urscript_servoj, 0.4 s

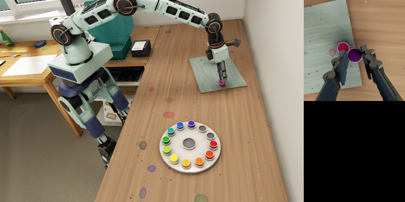R joints -15 66 15 54 -14 50 -12, 691 276 95, 16 12 -98, 63 -77 1, 28. Torso joints 417. Base. Camera 929 -554 745, -49 56 -67, 83 53 -17
servoj([-0.2534, 1.1516, 0.2697, 0.9489, -0.2412, 0.8740, -0.2058])
rq_move(203)
set_torso([0.417])
set_base([0.000, 0.000, 0.0000])

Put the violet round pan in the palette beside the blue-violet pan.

servoj([-0.0563, 1.0825, 0.3288, 1.1115, -0.2799, 0.8113, -0.3188])
rq_move(220)
set_base([0.000, 0.000, 0.0001])
